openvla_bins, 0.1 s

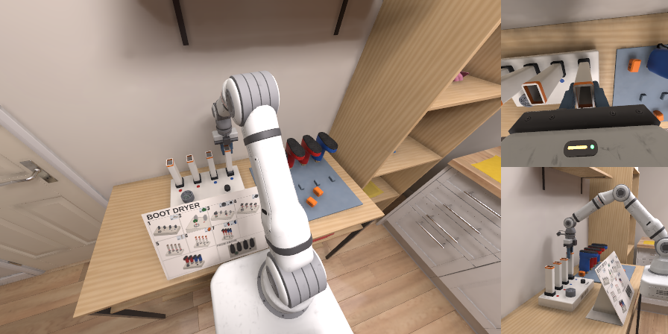R -118 -78 860, 0 68 73, 96 -21 20, 30. Base. Head -17 47. Camera 792, 0 -68 -73

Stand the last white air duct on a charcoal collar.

128 130 130 128 128 128 57 128 128 128 128 128
